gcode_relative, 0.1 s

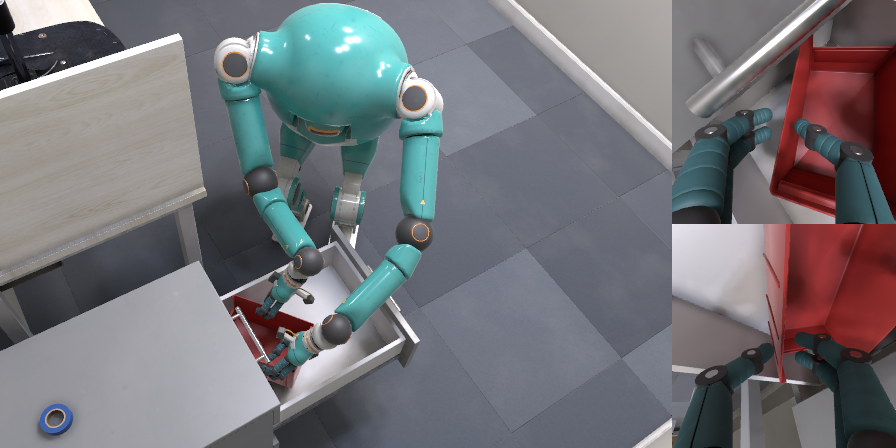R 561 -32 129, 19 -42 -89, 98 -2 22, 22, tips 0 -19 144, 12 20 146, -12 20 146. L 712 27 132, 22 -62 -76, -97 -5 -24, 23, tips 0 20 145, 12 -21 146, -12 -21 146. Camera 1303 202 1711, -55 -6 -83, -23 97 8

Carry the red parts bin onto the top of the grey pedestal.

T1 G91 G1 X-0.3 Y-1.0 Z-6.8 A0.0 B0.0 C0.0 S25.0
T2 G91 G1 X-0.2 Y-1.1 Z-6.9 A0.0 B0.0 C0.0 S25.1
T2 M100 (thumb) 0.0 2.6 1.1
T2 M100 (index) 0.0 -1.6 0.8
T2 M100 (middle) 0.0 -1.6 0.8
